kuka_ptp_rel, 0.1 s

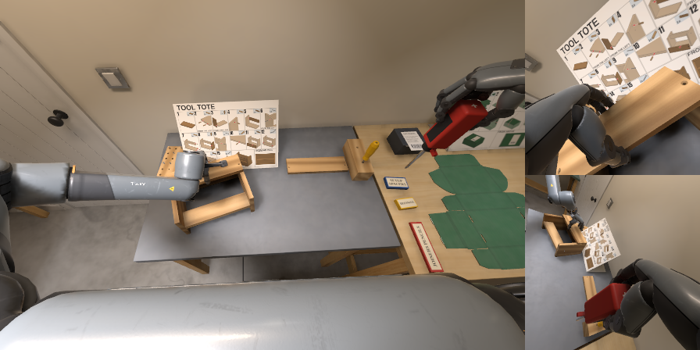R joints -10 69 42 121 102 -94 -25, 419 -420 493, 2 -3 -100, 68 73 -1, 36, tips 10 20 123, 26 72 124, 6 73 124, -14 43 57. L joints 58 61 -100 109 17 -61 114, 544 196 147, 0 1 -100, -95 -30 0, 75, tips 16 -3 123, 28 -94 125, 6 -94 125, -17 -95 121. Torso joints 921. Base. Head -2 58. Camera 120 -3 781, 53 -2 -85, -4 -100 0

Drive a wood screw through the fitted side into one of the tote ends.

R: GRIP(21.5)
L: GRIP(77.4)
L: SET_thumb({thumb_x -0.1, thumb_y 1.2, thumb_z -0.1})
L: SET_index({index_x 0.1, index_y -1.4, index_z -0.3})
L: SET_middle({middle_x 0.0, middle_y -2.1, middle_z -0.3})
L: SET_ring({ring_x -0.1, ring_y -1.7, ring_z -0.1})
